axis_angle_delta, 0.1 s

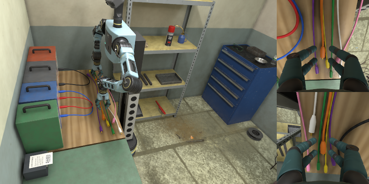R 162 -206 911, 1 -5 -100, 99 10 0, 29, tips 18 -23 131, 19 23 131, -19 22 131, -19 -23 131. L 205 255 935, 0 5 -100, -100 10 0, 30, tips 19 23 131, 19 -23 131, -19 -23 131, -19 22 131. Base. Camera 457 1322 1916, -36 -72 -60, -93 35 13

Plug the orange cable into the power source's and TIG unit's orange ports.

right position: 0.0 -0.1 -0.1; gripper: 2.9; thumb: 0.0 0.0 0.0; index: 0.0 0.0 0.0; middle: 0.0 0.0 0.0; ring: 0.0 -0.1 0.0
left position: 0.0 0.1 -0.1; rotation: -0.44 0.90 -0.01 0.3; gripper: 3.0; thumb: 0.0 0.0 0.0; index: 0.0 0.0 0.0; middle: 0.0 0.0 0.0; ring: 0.0 0.0 0.0
